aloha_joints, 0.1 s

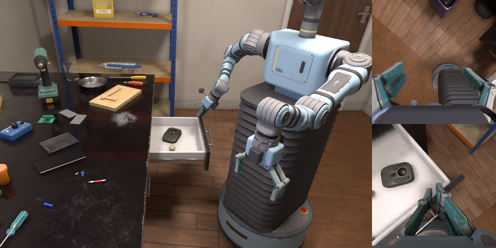R joints -53 50 130 1 -82 -64, 115 -452 615, 9 -51 -86, -97 -22 3, 8. L joints 69 0 46 0 -115 0, 552 212 819, 0 0 -100, 0 -100 0, 120. Torso joints 188. Camera 1112 505 1355, -59 -63 -51, -75 66 5
[1.198, 0.000, 0.800, 0.000, -1.999, -0.001, 1.00, -0.929, 0.878, 2.271, 0.018, -1.439, -1.116, 0.07, 0.188]

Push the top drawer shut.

[1.198, 0.000, 0.801, -0.001, -1.999, -0.001, 1.00, -1.007, 0.777, 2.276, -0.001, -1.394, -1.109, 0.07, 0.188]
